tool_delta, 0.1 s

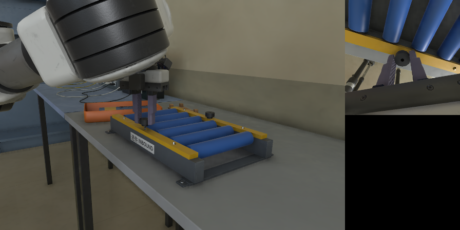R -66 159 608, 0 100 -1, 92 -1 -39, 27. Base. Camera 1043, 0 24 97, 100 -2 0

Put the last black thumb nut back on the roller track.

R500500501500500500494
